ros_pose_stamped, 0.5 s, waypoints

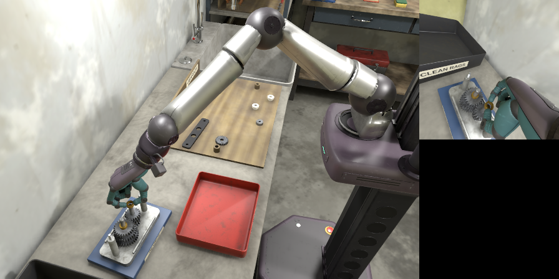R 654 344 976, -8 16 -98, 90 43 0, 8, tips 17 30 106, 18 61 108, 7 44 68, -10 41 60, -22 41 55. Base. Camera 357 810 1697, 13 -72 -68, -98 -20 1
pose: {position: {x: 0.6543, y: 0.3436, z: 0.9762}, orientation: {x: -0.534, y: -0.841, z: -0.046, w: 0.075}}
gripper: {position: 0.0076}
thumb: {thumb_x: 0.0174, thumb_y: 0.0300, thumb_z: 0.1063}
index: {index_x: 0.0182, index_y: 0.0609, index_z: 0.1080}
middle: {middle_x: 0.0066, middle_y: 0.0443, middle_z: 0.0676}
ring: {ring_x: -0.0103, ring_y: 0.0410, ring_z: 0.0604}
little: {little_x: -0.0218, little_y: 0.0405, little_z: 0.0550}
base: {forward: 0.0000, left: 0.0000, turn_left: 0.000}

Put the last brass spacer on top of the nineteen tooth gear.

pose: {position: {x: 0.6539, y: 0.3431, z: 0.9513}, orientation: {x: -0.535, y: -0.840, z: -0.047, w: 0.075}}
gripper: {position: 0.0039}
thumb: {thumb_x: 0.0171, thumb_y: 0.0308, thumb_z: 0.1057}
index: {index_x: 0.0185, index_y: 0.0584, index_z: 0.1064}
middle: {middle_x: 0.0066, middle_y: 0.0443, middle_z: 0.0671}
ring: {ring_x: -0.0095, ring_y: 0.0411, ring_z: 0.0597}
little: {little_x: -0.0214, little_y: 0.0405, little_z: 0.0552}
base: {forward: -0.0011, left: 0.0004, turn_left: 0.000}
